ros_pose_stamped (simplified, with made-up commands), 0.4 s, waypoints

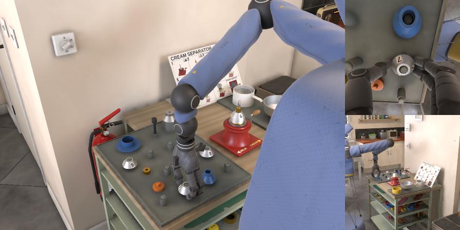R 506 153 33, 0 0 -100, -98 -20 0, 53, tips 0 -38 177, 15 37 178, -15 37 178. Base. Camera -289 521 849, 80 -33 -51, -39 -92 -3
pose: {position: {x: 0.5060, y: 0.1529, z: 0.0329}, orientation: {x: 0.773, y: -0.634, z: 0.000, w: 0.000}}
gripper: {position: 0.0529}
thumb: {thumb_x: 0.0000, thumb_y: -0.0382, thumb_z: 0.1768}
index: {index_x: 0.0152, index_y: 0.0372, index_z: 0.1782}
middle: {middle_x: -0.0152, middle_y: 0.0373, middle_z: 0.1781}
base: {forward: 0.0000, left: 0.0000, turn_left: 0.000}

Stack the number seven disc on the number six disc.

pose: {position: {x: 0.5114, y: 0.1433, z: 0.0745}, orientation: {x: 0.773, y: -0.634, z: 0.000, w: 0.000}}
gripper: {position: 0.0384}
thumb: {thumb_x: 0.0000, thumb_y: -0.0326, thumb_z: 0.1759}
index: {index_x: 0.0152, index_y: 0.0326, index_z: 0.1775}
middle: {middle_x: -0.0152, middle_y: 0.0326, middle_z: 0.1771}
